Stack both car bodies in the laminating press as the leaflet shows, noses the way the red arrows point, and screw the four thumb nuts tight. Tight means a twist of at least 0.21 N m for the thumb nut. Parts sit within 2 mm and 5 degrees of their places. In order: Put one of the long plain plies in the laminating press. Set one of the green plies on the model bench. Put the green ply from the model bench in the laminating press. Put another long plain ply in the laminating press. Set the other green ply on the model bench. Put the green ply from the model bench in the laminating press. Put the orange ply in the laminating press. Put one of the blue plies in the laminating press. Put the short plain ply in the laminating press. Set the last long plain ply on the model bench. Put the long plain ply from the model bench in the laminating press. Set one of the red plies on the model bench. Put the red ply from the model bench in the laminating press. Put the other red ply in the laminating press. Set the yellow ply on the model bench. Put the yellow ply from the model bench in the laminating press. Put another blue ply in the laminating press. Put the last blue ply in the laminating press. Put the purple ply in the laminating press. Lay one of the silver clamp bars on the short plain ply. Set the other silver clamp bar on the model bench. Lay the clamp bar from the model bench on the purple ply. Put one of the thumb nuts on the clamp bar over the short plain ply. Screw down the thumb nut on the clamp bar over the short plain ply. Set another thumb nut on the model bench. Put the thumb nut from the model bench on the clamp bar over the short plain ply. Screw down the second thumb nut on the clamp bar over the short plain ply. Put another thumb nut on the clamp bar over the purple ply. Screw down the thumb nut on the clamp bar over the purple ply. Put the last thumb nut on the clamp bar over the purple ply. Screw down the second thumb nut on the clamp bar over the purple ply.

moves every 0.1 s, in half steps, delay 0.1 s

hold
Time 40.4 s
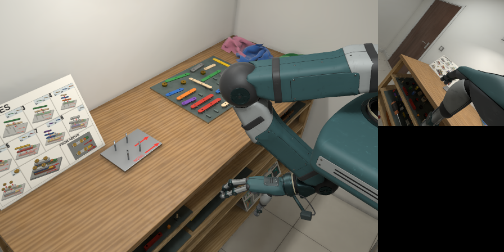C540 R544698399453588506414453521096t515488623i524605624m506606625e533602406

hold
Ri501500500
Ri502500500m501500500
Rm502500500
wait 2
Ri501500500
hold
Rt500501500i500499500m500499500
R493498511500504498500t500511501i500485501m500488500
R482494529498510494500t500513501i500485501
R468492552497516488500t500514501i500488500m500488500
R456488571497522484500t500513500i500489500m500488500
R449486582497524484500t500513500i500488500m501488500
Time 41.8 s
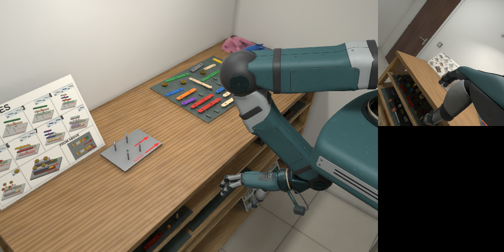C540 R541697405457590508414457527076t515501624i524590625m506594625e533595412

R447484590495522482500t500512500i500488500m501488500
R445484594494522479500t500511500i500488500m500488500
R444484596494520479500t500510500i500495500m500488500
R446484596493518481500t500508500i500495500m500495500
R446482596493516481500t500503500i500496500m500495500
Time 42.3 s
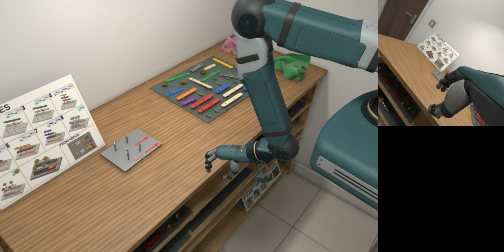C540 R526693431476597509415475547037t515520625i524573625m507573625e541564429

R446484596491514481500t500499500i500499500m500499500
R446484596491512481500t500508498i500496499m500494498
R446484598491512481500t500502500i500499500m500499500
R446484598491510481500t501509498i500495499m500496499
R446484596489510481500t500498501i500501501m500501501
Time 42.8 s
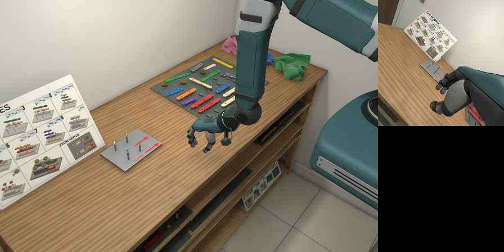C540 R514690453491600504419491558027t515526624i524568625m507568624e548552435

R446484596489508483500i500501500
R446486596489508483500
R446486596489508483500i500501500
R449486594489506485500
R451486590489506485500
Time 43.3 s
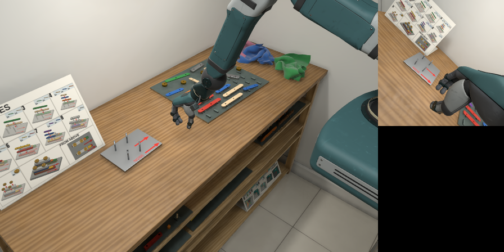C540 R499686480508599492424511564029t515525625i524569625m507569625e552555442

R458490577491504487500
R465492561493502491500
R479494538496502494500
R493498517
hold
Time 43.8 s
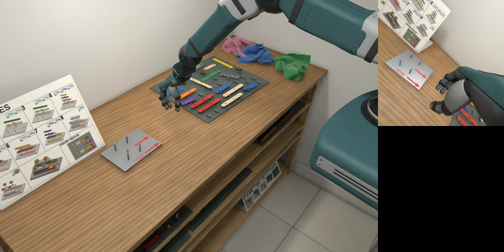C540 R491684496517597485427523565029t515525625i524569625m507569625e552564446

hold
R504498502
R519498514500508502500
R538500531498516502500
R558500549496524504500
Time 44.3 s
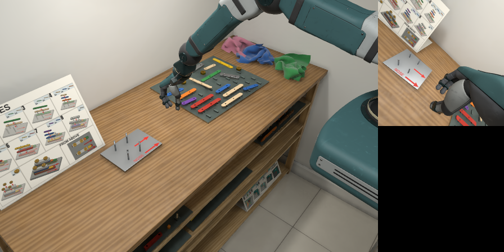C540 R492684497516597484429523566029t515525625i524569625m507569625e553564447

R575500562496530504500
R585500569496534504500
R591500573496534506500
R590500575498534506500
R593500573496536506500
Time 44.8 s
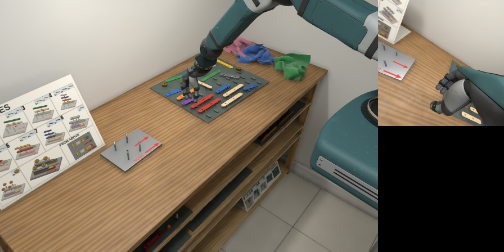C540 R513684514506597477451523584029t515525625i524569625m507569625e565561457

R593500573496536506500
R593500573498534506500
R595500574498534506500
R595500574496534506500
R595500574498534506500
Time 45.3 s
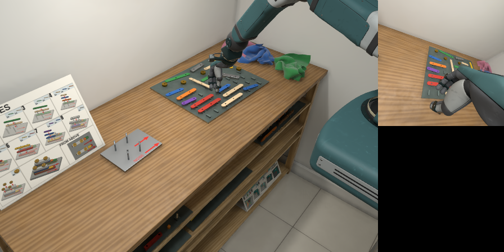C540 R534684530495597475476523594029t515525625i524569625m507569625e576562464

R593500573498534506500
R593500571498534506500
R593500571498534506500
R589500569500532506500
R583500565500530506500
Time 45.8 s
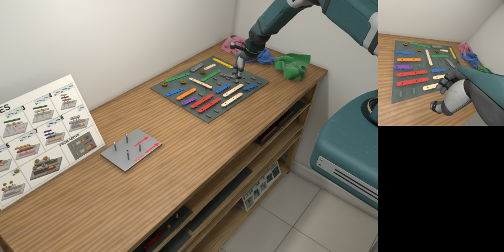C540 R560684550480595476508526596029t515525625i524569625m507569625e592569472

R570500554500524504500
R555500540500518504500
R532500523
hold
hold
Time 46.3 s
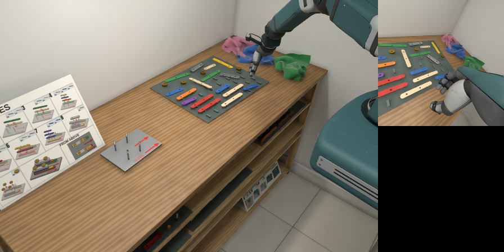C540 R574684561473594479522527594029t515525625i524569625m507569625e598575474

R500502498500500500500
R500500496t500501500i500499500m500499500
R494498477502498500500
R487494455502494500500
R479490428502490498500
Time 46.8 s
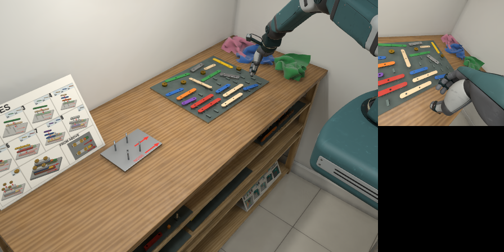C540 R573684558474594480521526594028t515525625i524569625m507568625e597569473

R473490410502486498500
R470488397502484498500
R468488393502484498500
R468488391502482498500
R466490391502482498500
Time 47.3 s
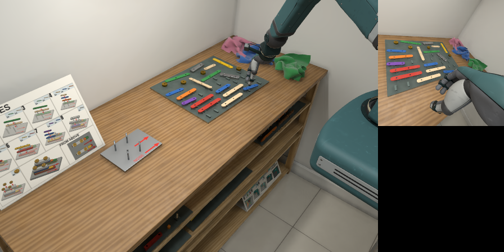C540 R566681533478595480509523597028t515526625i524568625m507568625e592551466

R466490391500480498500
R466488391500480498500
R466488391502478498500
R464488391502478498500
R464490389502476498500
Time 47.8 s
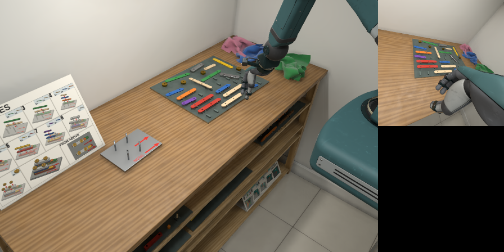C540 R558678505484596479492520598028t515526625i524568625m507568625e584539457

R464490389502476498500
R464490389502474498500
R464488389502472498500
R464488391502472498500
R464488389502470500500
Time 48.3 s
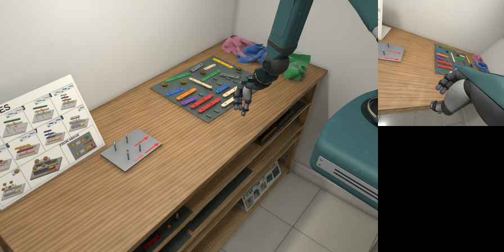C540 R550675480490597479472518594028t515526625i524568625m507568625e577533449

R464490389502468500500
R465490387504466500500
R465490387502466500500
R465488387502464500500
R465488387502462500500
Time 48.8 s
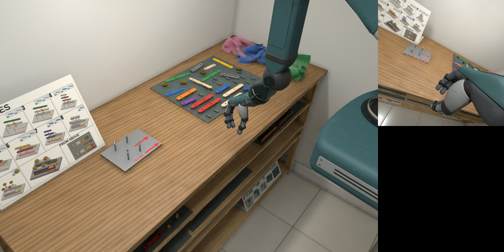C540 R542672452496598480446515583028t515526625i524568625m507568625e567529436

R465490385502460500500
R465490385504458500500
R463488385504458502500
R465488385502458502500
R465488383502458502500
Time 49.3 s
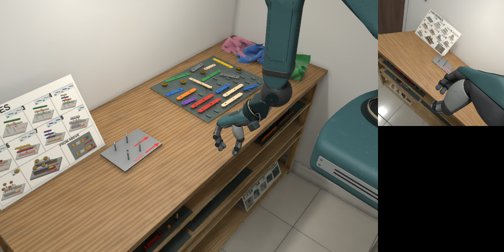C540 R532669421503599485417512555028t515526625i524568625m507568625e556525414

R467488383502458502500
R467488383502458502500
R467490383502458502500
R467490381502458502500
R467488381502460502500
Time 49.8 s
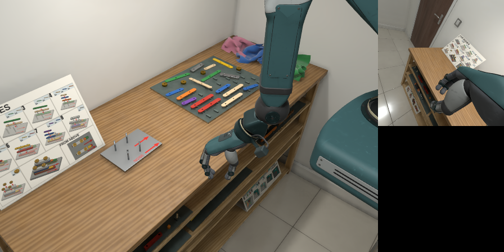C540 R524666393507599490403509521028t515526625i524568625m507568625e553523393

R467488383502462504500
R469488383502462504500
R471488383502464504500
R469488383502466504500
R469488381502468504500
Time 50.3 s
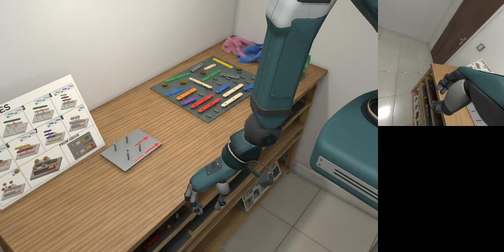C540 R515663365507600495401506487028t515526625i524568625m507568625e556522376

R471488383502470502500
R471488383502472504500
R471488383502472504500
R471488383502474504500
R471486385500476504500
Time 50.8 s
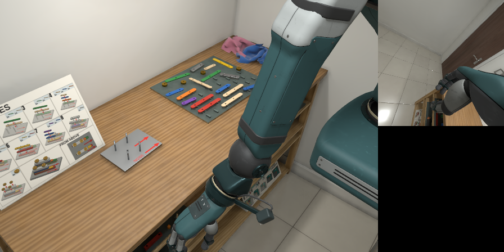C540 R507660336505600500408504461028t515526625i524568625m507568625e558524363

R473488388500476504500
R475488388500478506500
R475488388500480506500
R474486392500480504500
R476488400502482504500
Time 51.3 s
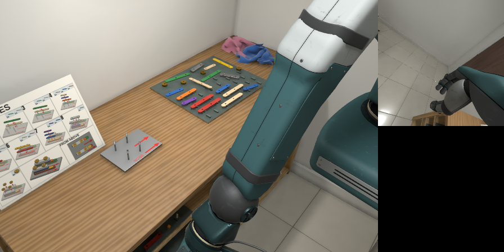C540 R498657307501600501418502443028t515526625i524568625m507568625e559530352

R480490418500486504500
R485492437500490504500
R493496465
R499498488
hold
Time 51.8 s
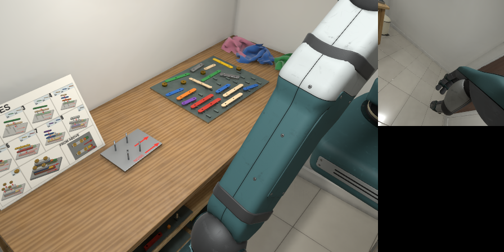C540 R494655291499600503424501435028t515526625i524568625m507568625e559535347

hold
hold
R500506500500500500500
R500514500e500514500
R500526500e502526500
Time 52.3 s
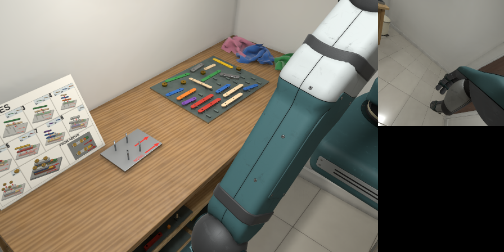C540 R494656291499600502424500435028t515526625i524568625m507568625e559536346

R500534500e502536502
R500542500e500542500
R502552500e496548498
R502550502e498546498
R500546500e500544500
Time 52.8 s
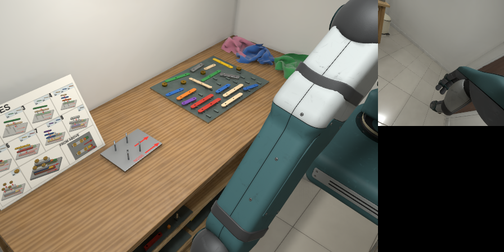C540 R494666291499600502424500435028t515526625i524568625m507568625e558545346

R500542500e500544500
R500542500e500542500
R500540502e500540500
R500542502e500540500
R500540500e500540500
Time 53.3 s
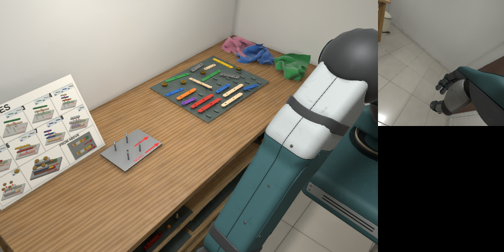C540 R494677291499600502424500435028t515526625i524568625m507568625e558556346

R502538500e502540500
R502540500e502540500
R500544500e500544500
R500544500e500544500
R500542500e500542500
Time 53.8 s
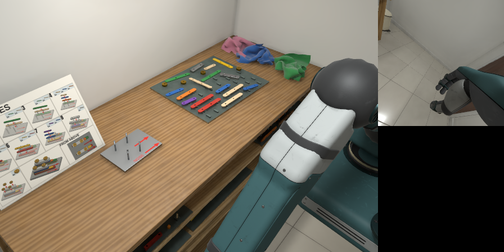C540 R494688291499600502424500435028t515526625i524568625m507568625e558567346

R500538500e502538500
R500540500e500540500
R500538502e500540500
R500538502e502540500
R500542500e500542500
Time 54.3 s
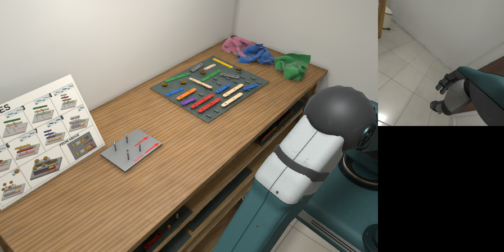C540 R494699291499600502424500435028t515526625i524568625m507568625e558578346

R502542500e500542500
R500536500e502538502
R500526500e506532504
R500516500
hold
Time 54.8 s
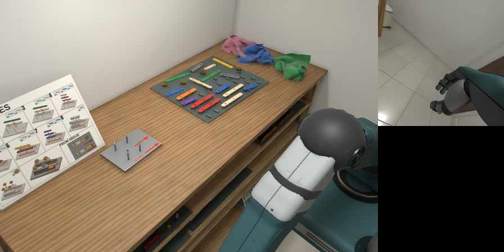C540 R494709291499600502424500435028t515526625i524568625m507568625e559588347

hold
hold
hold
hold
B500500497
B500500489
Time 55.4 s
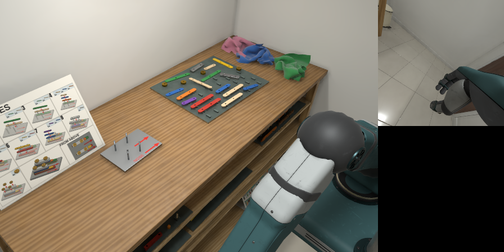C540 R494710291499600502424500436028t515526625i524568625m507568625e559589347

B500500477
R500500502 B500500466
B500500457
R500500502 B500500448
R500500502 B500500440
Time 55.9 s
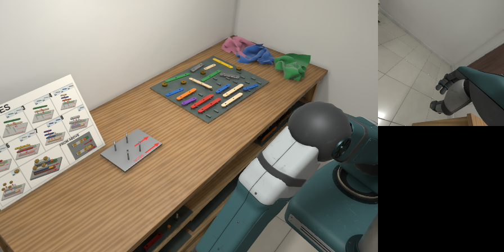C540 R484710309499600502416500446028t515526625i524568625m507568625e555589355

B500500432
R500498502 B500500427
R500498502 B500500422
R500500502 B500500419
B500500417
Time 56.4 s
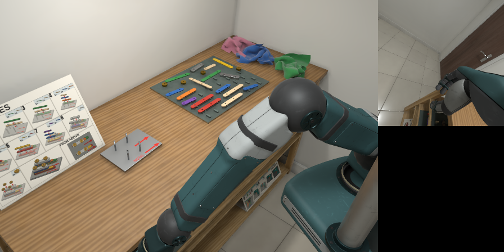C540 R471709345499600503405500468028t515526625i524568625m507568625e552589371

B500500417
B500500418
B500500421
B500500424
B500500430
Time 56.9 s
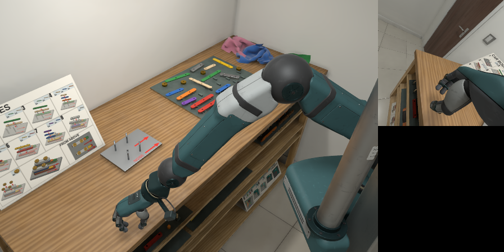C540 R468710396500600503400500499028t515526625i524568625m507568625e553589396

B500500437
B500500445
R500500500 B500500454
B500500463
B500500473
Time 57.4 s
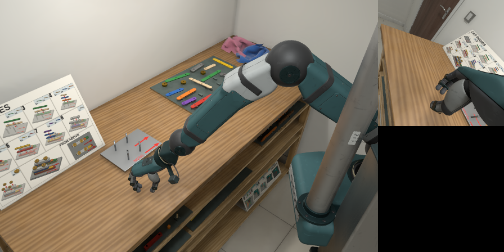C540 R473710423501600503402500517028t515526625i524568625m507568625e557589408

R499500499 B500500484
R500500497 B501500494
B507500500
R500498500 B518500501
B529500501
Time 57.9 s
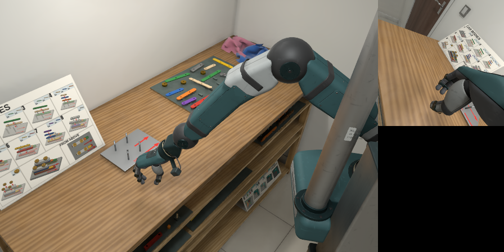C540 R475710430501600503402500521028t515526625i524568625m507568625e559589412

B540500500
B549500500
B557500500
B562500500
B566500500
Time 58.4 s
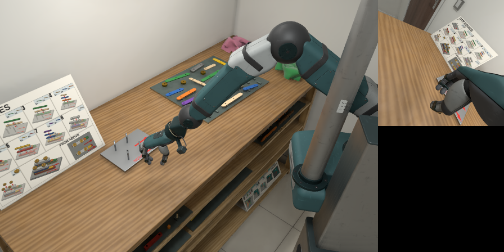C540 R480710458501600503402500521028t515526625i524568625m507568625e563589440

B569500500
B570500500
B568500500
B564500500
B558500500
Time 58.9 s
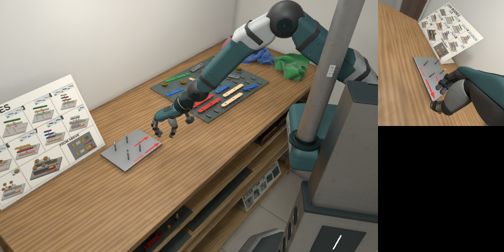C540 R485710490501600502402500521028t515526625i524568625m507568625e568589469

B551500500
B542500500
B533500500
B522500500
hold
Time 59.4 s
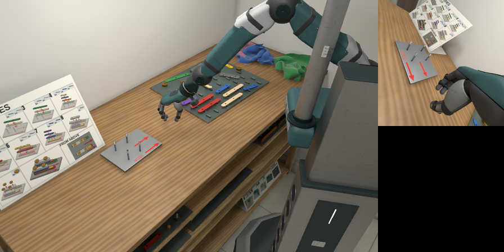C540 R489710513501600502402500521028t515526625i524568625m507568625e572589494

B502500494
B500500483
R501500501 B500500467
R502500507 B499500453
B500500441
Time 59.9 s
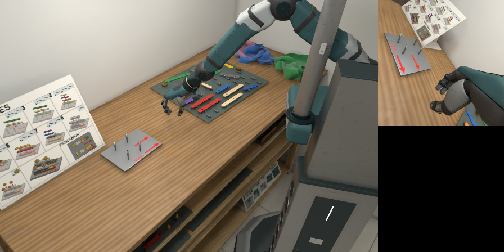C540 R494710527501600502404500529028t515526625i524568625m507568625e576589502

B500500433
R502500501 B500500426
R503500502 B500500424
B500500426
B500500430
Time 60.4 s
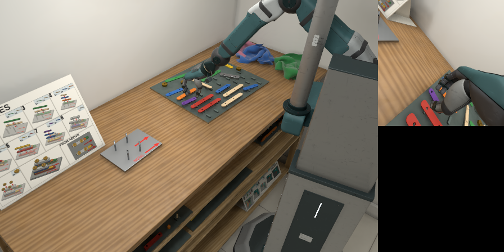C540 R516710562502600502415500553028t515526625i524568625m507568625e588589517

B500500437
B500500446
R500500500 B500500460
B500500474
R498500498
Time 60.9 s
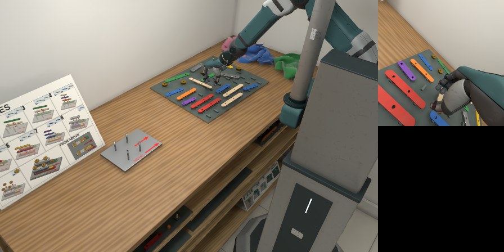C540 R534710581502600502426500567028t515526625i524568625m507568625e597589524

hold
hold
R500498500
hold
hold
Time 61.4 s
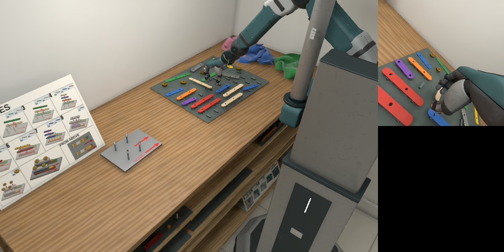C540 R534710582502600502426500567028t515526625i524568625m507568625e598589525

R500500500
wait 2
R517500495500502500500
R535500489
R554500485500504500500
R565500483500506500500
